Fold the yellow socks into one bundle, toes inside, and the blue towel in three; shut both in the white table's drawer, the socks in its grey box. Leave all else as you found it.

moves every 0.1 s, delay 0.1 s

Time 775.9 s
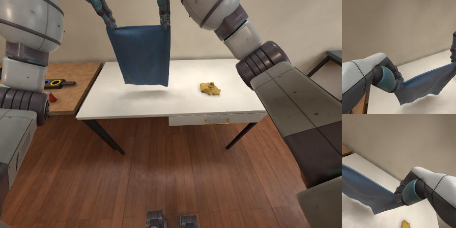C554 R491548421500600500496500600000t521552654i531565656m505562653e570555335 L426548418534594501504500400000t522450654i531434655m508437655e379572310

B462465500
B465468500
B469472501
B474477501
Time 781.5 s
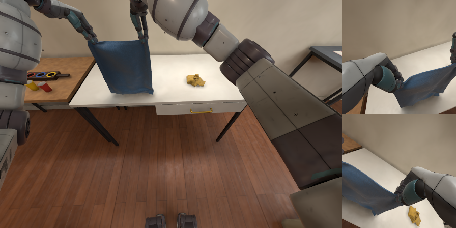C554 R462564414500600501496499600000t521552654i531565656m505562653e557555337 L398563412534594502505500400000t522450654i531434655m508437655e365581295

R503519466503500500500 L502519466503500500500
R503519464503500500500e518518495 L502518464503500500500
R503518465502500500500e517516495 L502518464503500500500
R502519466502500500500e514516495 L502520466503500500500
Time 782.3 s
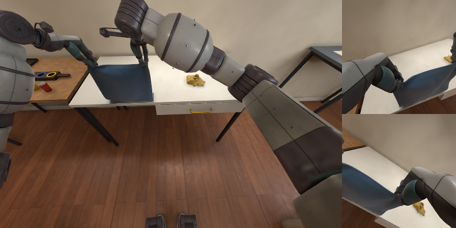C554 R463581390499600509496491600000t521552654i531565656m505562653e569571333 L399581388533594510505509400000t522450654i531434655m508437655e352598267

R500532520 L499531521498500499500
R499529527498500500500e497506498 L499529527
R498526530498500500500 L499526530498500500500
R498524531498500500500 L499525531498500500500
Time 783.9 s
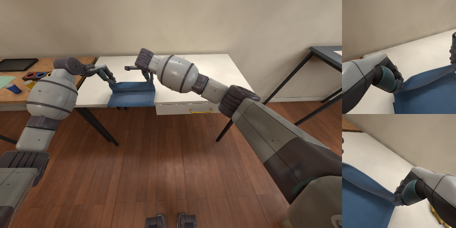C554 R462628415500600509496491600000t521552654i531565656m505562653e563589327 L398627413534594509504508400000t522450654i531434655m508437655e367612272

R502523470e512518488 L502524468
R502523469500500500500e512517488 L501523468
R501523468e511518488 L502524468500500500500
R501522471501500500500e510516489 L502522470
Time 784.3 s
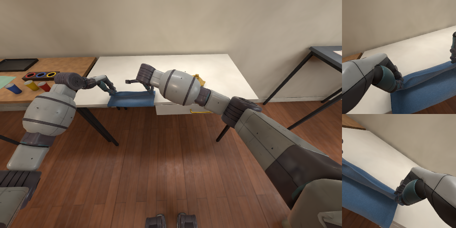C554 R462638402499599510496490599000t521552654i531565656m505562653e568598321 L398638399533594511505510401000t522450654i531434655m508437655e363618258

R501514481 L501514481
L500505493
R500501500
hold
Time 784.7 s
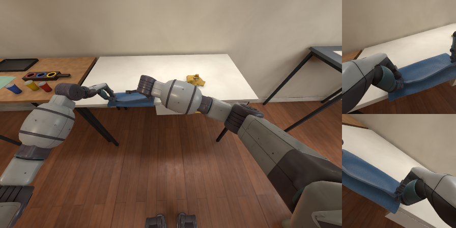C554 R463643394499599512496488599000t521552654i531565656m505562653e571603318 L399643391533594511505510401000t522450654i531434655m508437655e361620249

hold
hold
R500498499
L501499500
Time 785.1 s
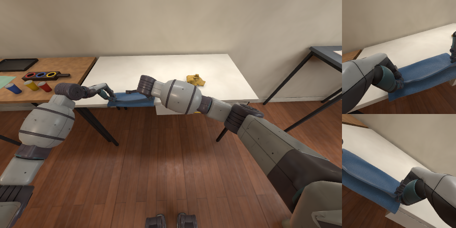C554 R463643394499599511496489599000t521552654i531565656m505562653e571603318 L399644391533594511505510401000t522450654i531434655m508437655e361620249

hold
L500500500501500500500
hold
L500500500
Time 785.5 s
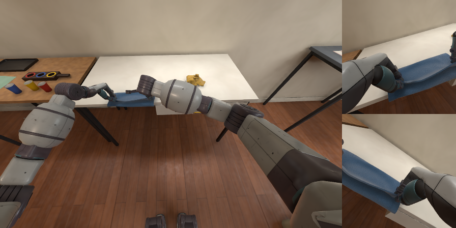C554 R462643394499599511496489599000t521552654i531565656m505562653e571603318 L399643391533594511505510401000t522450654i531434655m508437655e361620249

hold
R501500499t505534484i497477489m502492496 L500500499t503466484i498522489m499510494
R501500497t502512493i498495496m501506499 L500500497t501487493i499504496m498496498
R500499495t501486499i498515499m501519501 L500500495t499513499i499483500m498482500
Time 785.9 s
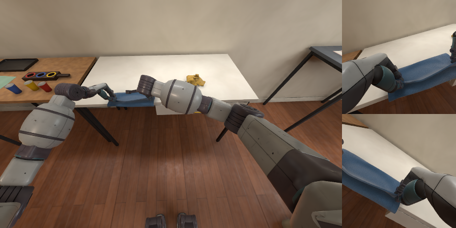C554 R463643393499599511496489599000t521552654i532566656m506563653e571603318 L399643391533594511505511401000t522450654i531434655m507437654e361620248

R500499495t500476500i499520500m500524502 L500500494t499523500i499479500m499476501
R500500495t501473501i499521499m500520501 L500500494t500526501i499479500m499480501
R501500495t500485500i500512499m500510500 L500499495t500513501i500490500m500490500
R500499494t500496500i500504500m500503500 L501499495i500498500
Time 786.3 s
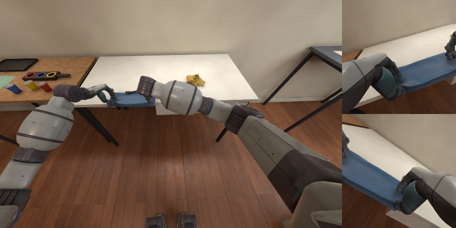C554 R463643391499599511496489599039t521528653i530587655m506588654e572603317 L399643389533594512505511401040t521472653i530411655m506412655e360620246

R500499495 L501500495t500499500
R505497493i500499500m500499500 L496497492m500501500
R514492491 L488492489
R519486490 L484487485501500501500
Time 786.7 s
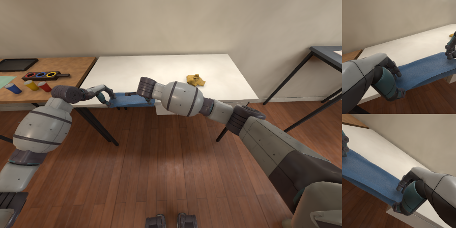C554 R464642388499599511496489599041t521527653i530589655m506589654e573604316 L398642386533594512505511401040t522472653i530411655m506411654e359620244

R518484491 L487485482504500501500
R515483492e515491501 L493487477507499503500t500503500i500497500m500497500
R510483493499500499500 L501490472511499504500
R507482494 L506491468514499505500i500498500
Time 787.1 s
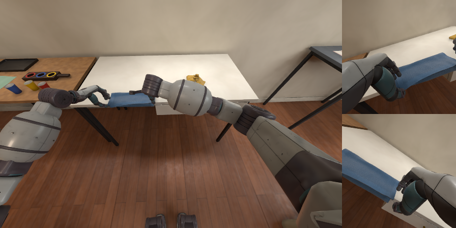C554 R471635385499599511496489599041t521527653i530588654m506588654e581602315 L393637378530593519505518402043t521474653i530410655m506410654e354617235

R506483494 L509492466515499506500
R506483494 L510491466515499506500
R506483495 L511492466515498506500
R505487496 L508494473512499505500
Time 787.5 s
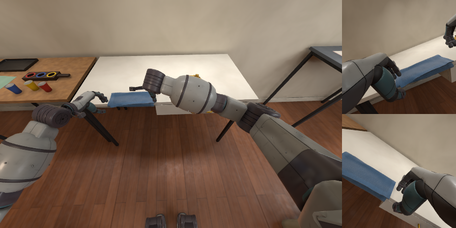C554 R474628382500599511496489599041t521527653i530588654m506588654e583600316 L396633365522589539504539408046t521475653i530409655m506409654e355621214

L505498486
R500499500
hold
hold
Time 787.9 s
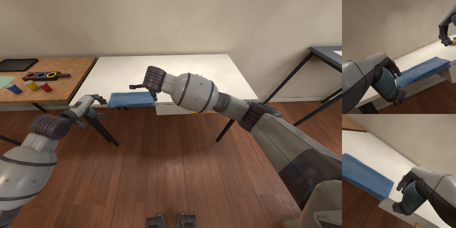C554 R474626382500599511496489599041t521527653i530588654m506588654e584599317 L398632360519586547503547412046t521475653i530409655m506409654e359624204

hold
hold
hold
L500500500
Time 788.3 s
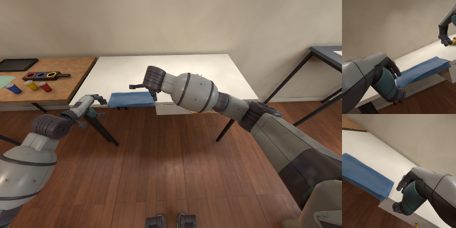C554 R474626382500599510496490599041t521527653i530588654m506588654e584599317 L398632360519587546503547412046t521475653i530409655m506409654e359624204

hold
hold
hold
R522506493507500501500t500503500i500498500m500497500e528503488
R545512487514500501500t500505500i500496500m500495500e553507473
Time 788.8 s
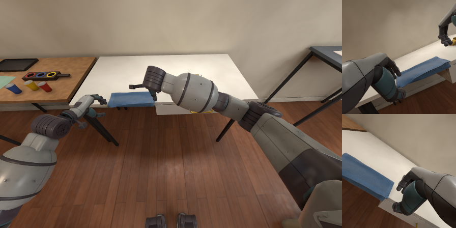C554 R474626382500599510496490599041t521527653i530588654m506588654e584599317 L398631360519587546503547412046t521475653i530409655m506409654e359624204

R559516483518500501500e565509462
R558513482518500501500t500501500i500501500m499500500e563506458
R556515482517500501500t500507498i500496499m500498499e560504455
R554516484517500501500t500501500i500499500m500499500e557502452
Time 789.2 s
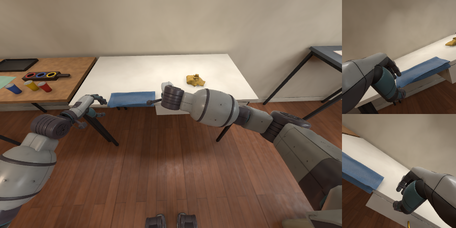C554 R494630376499595533496467594033t522532653i530585654m506584654e607601303 L398631360519587546503547412046t521475653i530409655m506409654e358624204

R553520487516500501500t500502500e552500451
R552524492515500501500t501509498i500495499m500497499e545498453
R550530498513500501500t500499500i500500501m500500501e537497457
R548535503511500501500i500500501m500501501e530497462
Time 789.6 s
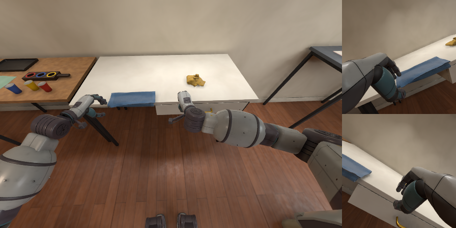C554 R516637371498585553496447585026t522537652i530583654m506582654e629601283 L398631360519586546503547412046t521475653i530409655m506409654e359624204

R546538506510500500500i500502501e524498467
R546539507510500500500t500497501e519499471
R546538508510501501500e515500474
R546537508510501501500e511502477
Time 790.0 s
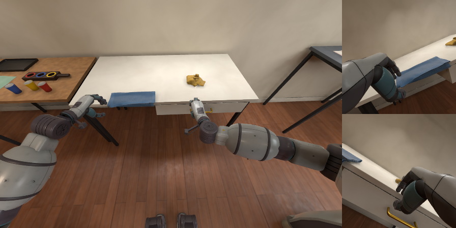C554 R536652373497576565496435576030t521533653i530583655m506583655e639600269 L398631360519587546503547412046t521475653i530409655m506409654e359624203

R545538508510500501500e507504480
R542536507509500500500e504505485
R527522504506500500500
hold
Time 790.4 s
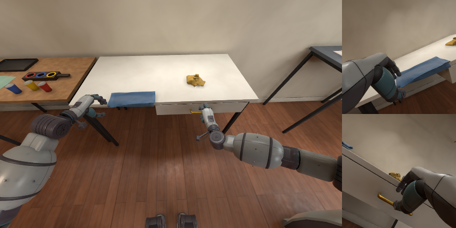C554 R554666377497566575497425566030t521533653i530583655m506583655e643601261 L398631360519587546503547412046t521475653i530409655m506409654e359624204

R500499501
hold
hold
hold
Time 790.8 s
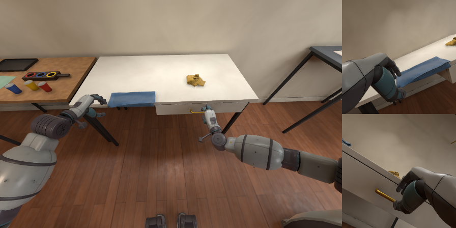C554 R557668377496564577497423564030t521533653i530583655m506583655e643602260 L398631360519587546503547412046t521475653i530409655m506409654e359624204

hold
R500500501
hold
hold
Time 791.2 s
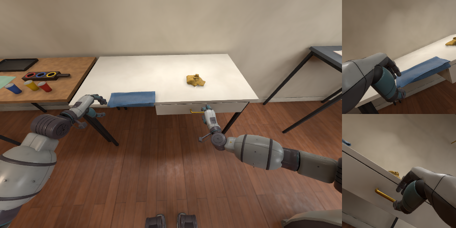C554 R557668377497564577497423564030t521533653i530583655m506583655e643602260 L398631360519587546503547412046t521475653i530409655m506409654e359624204

hold
R500509508
R499517517
R499522522
R499519520t500502500i500497500m500497500
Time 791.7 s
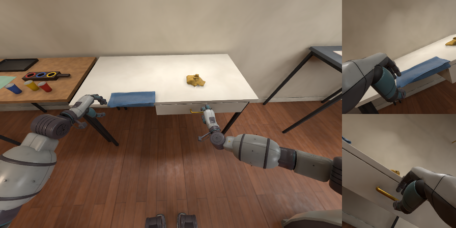C554 R557672381497564577497423564030t521533653i530583655m506583655e640604261 L398631360519587546503547412046t521475653i530409655m506409654e359624204

R499513513t500506500i500494500m500494500
R500505506i500494500
R500501503t500505500i500494500m500495500
R499501503t500504500i500494500m500495500
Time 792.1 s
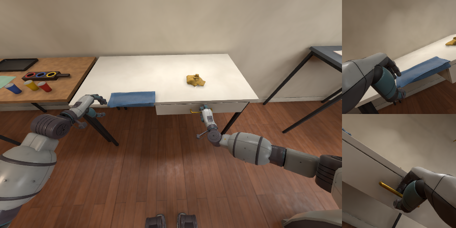C554 R557677387497564577497423564020t522537653i530578655m506578655e636608264 L398631360519587546503547412046t521475653i530409655m506409654e359624204

R499502503t500504500i500494500m500495500
R500502503t500505500i500494500m500495500e499499504
Rt500505500i500493500m500495500e499498504
Rt500505500i500493500m500495500
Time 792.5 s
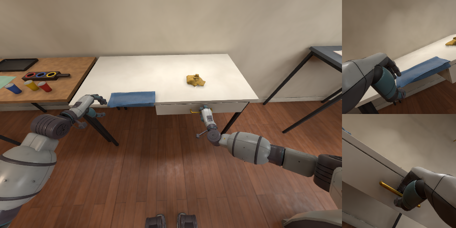C554 R556678388497564577497423564008t522542653i530571655m506571654e636608265 L398631360519587546503547412046t521475653i530409655m506409654e359624204

Rt500505500i500495499m500495500
Rt499505500
Rt499505500
Rt501512496i499490497m500497498
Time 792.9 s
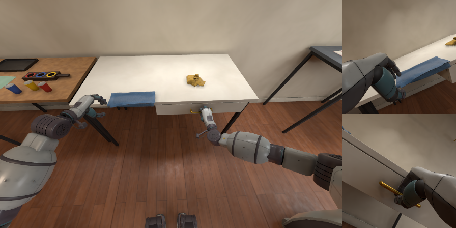C554 R557678388497564577497423564000t522548654i530565655m506565655e636608265 L398632360519587546503547412046t521475653i530409655m506409654e359624204

R500499498t503525489i499481492m501493496
R501499487t505534482i498474487m501490494
R501499472t505533483
R501499456t504533484i496474488m500493496e514494481
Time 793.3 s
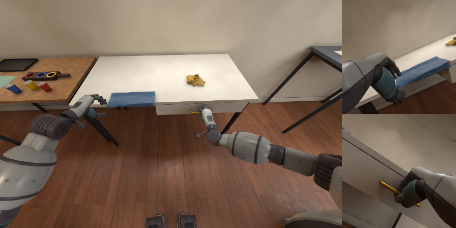C554 R557678387497564577497423564000t522551652i532564655m506560652e636608264 L398632360519587546503546412046t521475653i530409655m506409654e359624203

R502498447e517492478
R502498443e517491476
R502498443i497473487m501494497e516491475
R503498442e515491475
